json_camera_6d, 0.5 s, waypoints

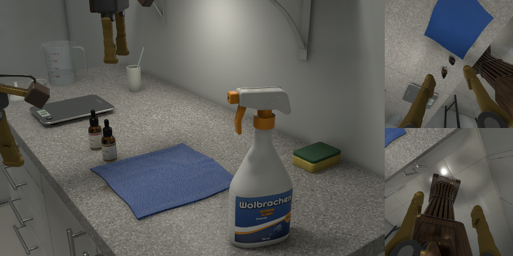R -274 67 593, 2 92 38, -19 38 -91, 100. L -164 -164 953, 2 93 38, -17 38 -91, 61. Camera 1337, -2 -92 -38
{"right": {"position": [-0.274, 0.067, 0.593], "rotation": [0.982, 0.056, -0.181, -0.189, 0.376, -0.907], "gripper": 0.100}, "left": {"position": [-0.164, -0.164, 0.953], "rotation": [0.985, 0.049, -0.166, -0.172, 0.375, -0.911], "gripper": 0.061}}

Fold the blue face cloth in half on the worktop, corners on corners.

{"right": {"position": [-0.274, 0.067, 0.593], "rotation": [0.982, 0.056, -0.181, -0.189, 0.376, -0.907], "gripper": 0.100}, "left": {"position": [-0.133, -0.089, 0.875], "rotation": [0.992, -0.062, 0.109, 0.125, 0.375, -0.918], "gripper": 0.060}}
